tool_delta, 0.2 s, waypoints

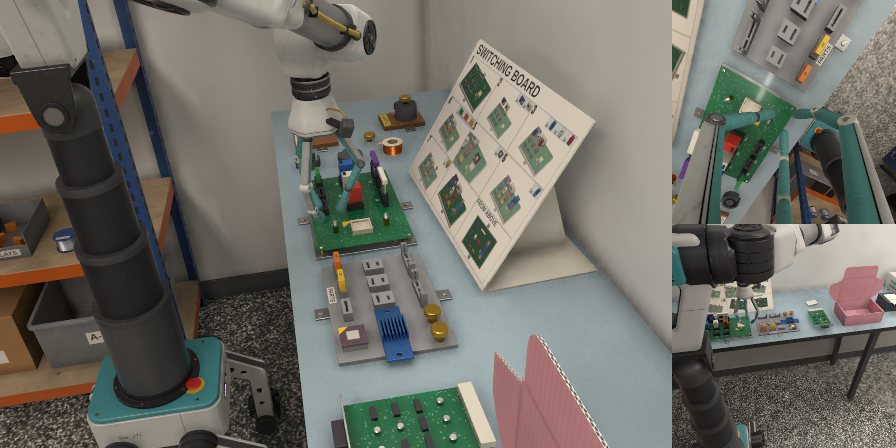R -66 537 904, 1 100 0, -99 1 -13, 32, tips 0 -23 199, 19 11 199, -19 11 199. Base. Camera 616, -5 53 84, 100 9 0

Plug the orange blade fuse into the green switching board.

R576501512500500500499i499500500m501501500 B500500500
